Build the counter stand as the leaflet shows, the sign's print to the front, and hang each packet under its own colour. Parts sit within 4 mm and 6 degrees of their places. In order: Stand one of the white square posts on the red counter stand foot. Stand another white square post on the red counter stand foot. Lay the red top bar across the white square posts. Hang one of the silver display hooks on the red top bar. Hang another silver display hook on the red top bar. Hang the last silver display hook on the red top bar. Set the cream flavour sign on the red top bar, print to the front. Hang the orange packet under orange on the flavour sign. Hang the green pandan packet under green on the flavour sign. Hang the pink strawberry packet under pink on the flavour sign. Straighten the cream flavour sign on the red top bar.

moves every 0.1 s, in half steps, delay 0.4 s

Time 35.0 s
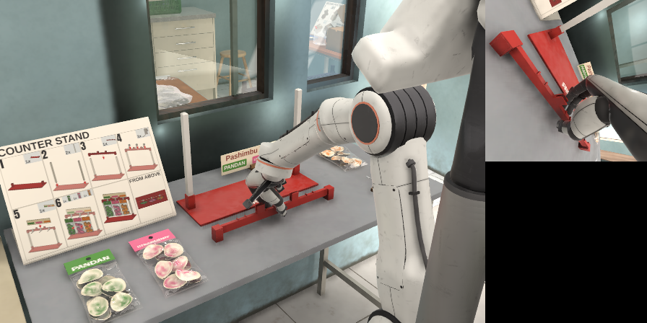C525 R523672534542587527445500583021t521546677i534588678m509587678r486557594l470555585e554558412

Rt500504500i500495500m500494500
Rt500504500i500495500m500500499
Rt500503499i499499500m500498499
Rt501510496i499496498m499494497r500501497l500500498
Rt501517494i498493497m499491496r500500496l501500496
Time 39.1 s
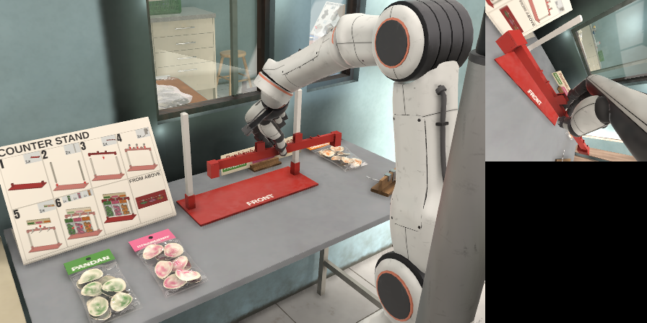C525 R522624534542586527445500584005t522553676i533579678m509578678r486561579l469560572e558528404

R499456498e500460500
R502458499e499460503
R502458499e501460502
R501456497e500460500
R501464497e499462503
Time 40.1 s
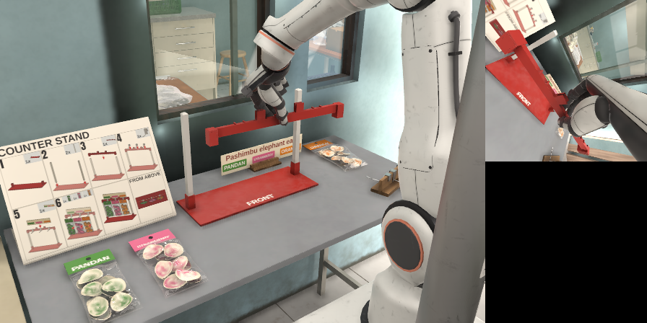C525 R522602535542586527445500584005t521553676i533579678m509578678r486561579l469560572e558506405

hold
hold
R490488520
R474478544500502500500
R460472565
R453468578
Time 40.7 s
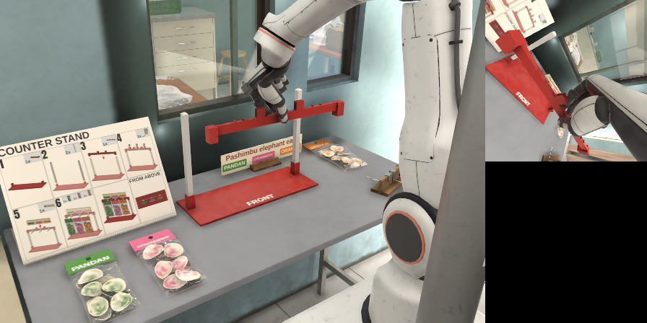C525 R522601534542586527445500584005t521553676i533579678m509578678r486561579l469560572e558503405

R449468583
R448470586
R449474583
R452478580
R464486564
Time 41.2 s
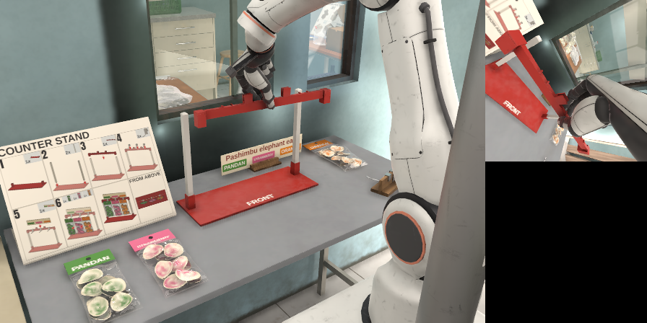C525 R513596550543587526446502584005t521553676i533579678m509578678r486561579l469560572e552507417

R476494543
R488496521
hold
R501494497503498501500
R503496497503498501500
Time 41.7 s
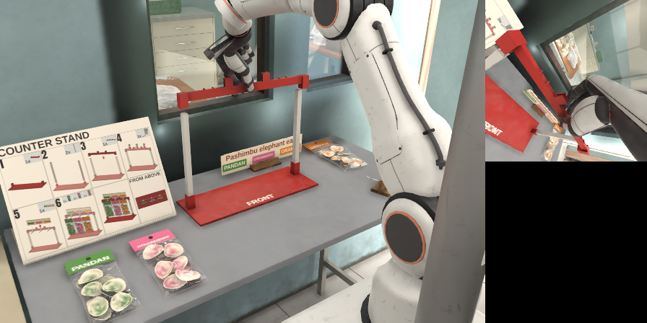C525 R501591571543587525446502584005t521553676i533579678m509579678r486561579l469560572e541520436

hold
hold
hold
hold
hold
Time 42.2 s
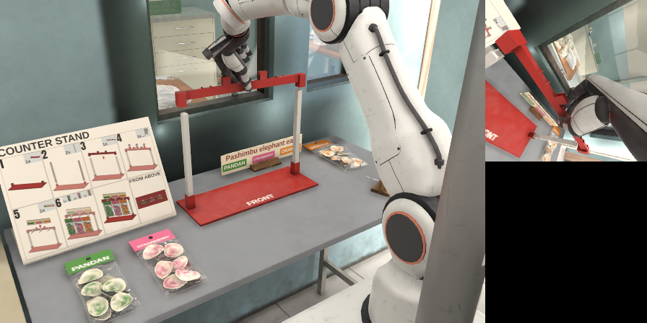C525 R500591573542586527445500584005t521553676i533579678m509579678r486561579l469560572e541522438

R502494499
hold
R501496497
hold
Rt499517494
R501498497500498500500
R504502499502494499500
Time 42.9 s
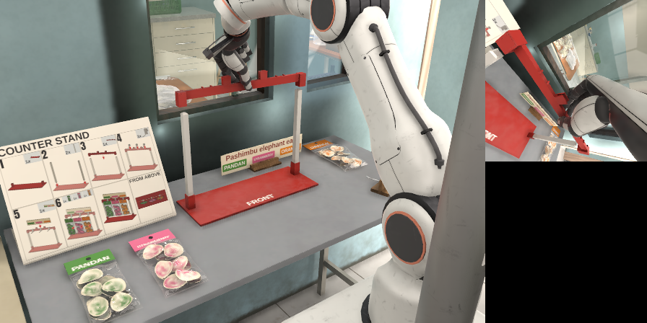C525 R500591573542586527445500584005t521553676i533579678m509579678r486561579l469560572e541522438

R504504499503494501500
R504504499503494501500
hold
R501500497502498499500
hold
hold
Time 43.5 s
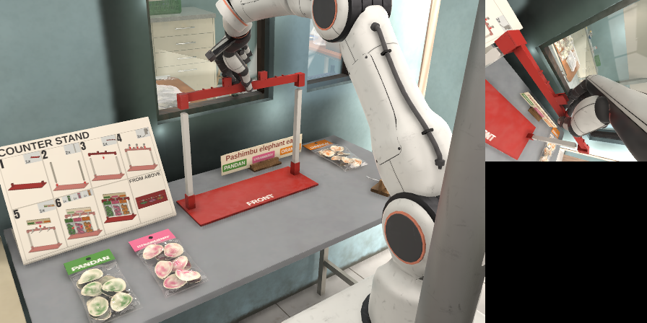C525 R500592573541586529443500582005t521553676i533579678m509579678r486561579l469560572e541521437

hold
R502502499
R504506499501500502500
R504510499
R501512497
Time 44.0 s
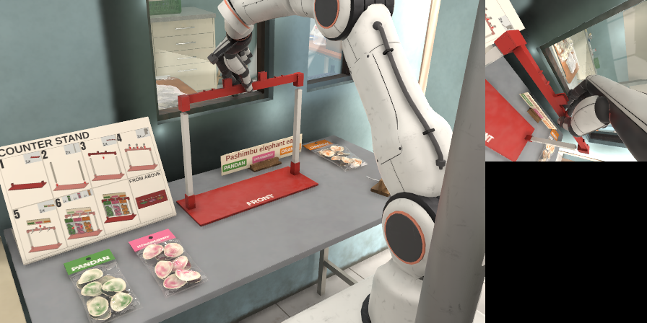C525 R500592573541586531441499581005t521553676i533579678m509579678r486561579l469560572e542521437

R501516497
R501518497
R501522497
R501526497
R501528497
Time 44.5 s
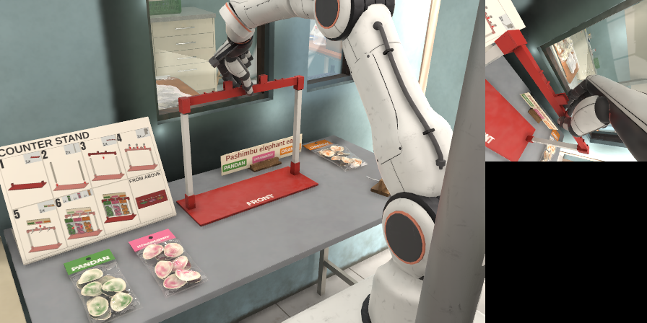C525 R500595574540586532441498581005t521553676i533579678m509579678r486561579l469560572e542521437

R502524499
R501512497
R501502497
hold
hold
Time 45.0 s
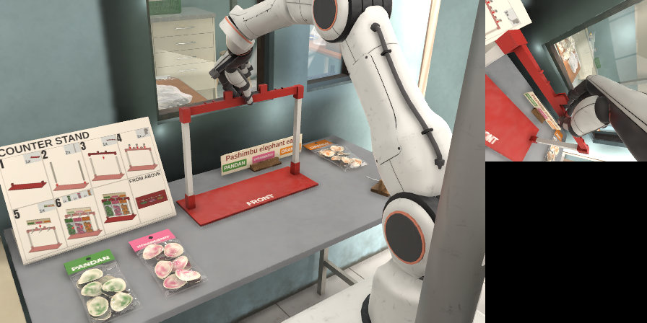C525 R500603574540586531441498581005t521553676i533579678m509579678r486561579l469560572e541522438

R501504497t500508498i499496499m500495498
R501504497500502500500t501500500i500499500m500499500
Rt500499500i500501500m500501500
Rt500499500i500502500m500502500
Rt500499500i500503500m500503500
Rt500498500i500503500m500503500
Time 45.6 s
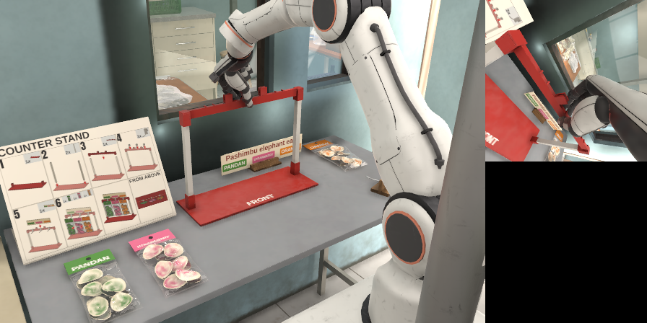C525 R500604574540586532441498581005t521553676i533579678m509579678r486561579l469560572e541522438

Rt500493500i500506500m500508500r500498505l501497503
Rt500495500l500498504
Rt501497500r500498510l501497508
Rm500501500r500498507l500499505
R502484499m500500499r500500505l501500503
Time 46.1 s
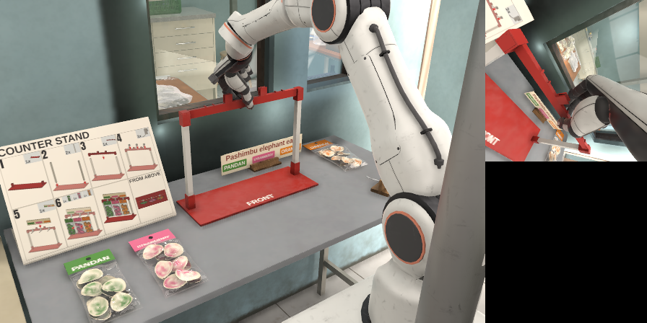C525 R500605574541586531442498581011t521550677i533583678m509582679r486561579l469560572e541522438

R502462499r500500503l501500502
R501448497r500500503l501500502
R501448497l500500502
R501462497r500499502l500500502
R501482497
